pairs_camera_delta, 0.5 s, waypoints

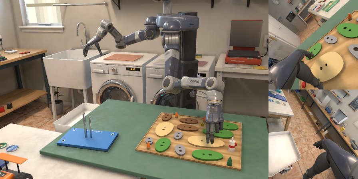R -301 -255 1921, 3 94 33, -98 10 -19, 96, tips 15 -12 123, 21 106 124, 4 106 125, -13 107 122, -28 104 102. L 353 210 1206, 10 95 30, 32 -31 90, 96, tips 15 10 124, 24 -103 125, 6 -103 125, -10 -40 67, -21 -39 60. Base. Camera 657, -3 -94 -33

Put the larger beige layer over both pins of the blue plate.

R: position x=+0 y=+0 z=+0 rotation rx=-0.1 ry=+0.0 rz=+0.0 | L: position x=+1 y=+33 z=+13 rotation rx=-0.2 ry=+0.0 rz=-0.1 thumb thumb_x=+0 thumb_y=+0 thumb_z=+0 index index_x=+0 index_y=+0 index_z=+0 middle middle_x=+0 middle_y=+0 middle_z=+0 ring ring_x=+0 ring_y=+1 ring_z=-1 little little_x=-1 little_y=+0 little_z=+0 | base forward=+0 left=+0 turn_left=+0.0
